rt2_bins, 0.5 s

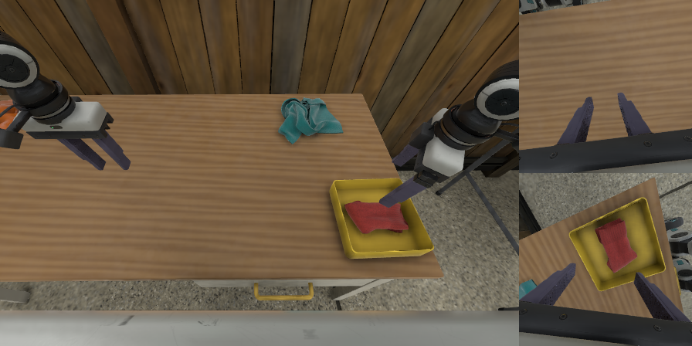R 429 -311 921, 12 7 -99, -87 50 -6, 115. L 462 344 942, 10 0 -100, -2 100 0, 48. Base. Head 0 55. Camera 142 0 1352, 58 0 -81, 0 -100 0

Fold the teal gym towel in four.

0 159 141 143 140 119 66 27 128 128 128 128 128 128 159 128 128 128 128 128
